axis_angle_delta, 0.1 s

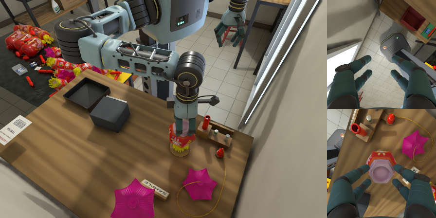R 449 -332 966, 0 0 -100, 79 -62 0, 50, tips 19 -33 130, 19 33 131, -19 33 131, -19 -32 130. L 287 75 1026, 0 0 -100, -63 -78 0, 42, tips 19 29 131, 19 -29 131, -19 -29 131, -19 30 131. Base. Camera 671 -593 1465, -49 40 -78, 64 77 -1

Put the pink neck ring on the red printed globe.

right position: 3.0 -1.0 2.3; rotation: 0.09 0.02 -1.00 0.2; gripper: 10.8; thumb: 0.0 -3.1 0.1; index: 0.0 3.1 0.0; middle: 0.0 3.1 0.0; ring: 0.0 -3.2 0.0
left position: -0.1 0.0 0.0; rotation: 0.92 -0.38 -0.05 0.1; gripper: 4.3; thumb: 0.0 0.0 0.0; index: 0.0 0.0 0.0; middle: 0.0 0.0 0.0; ring: 0.0 0.0 0.0
base: 0.0 0.0 0.0
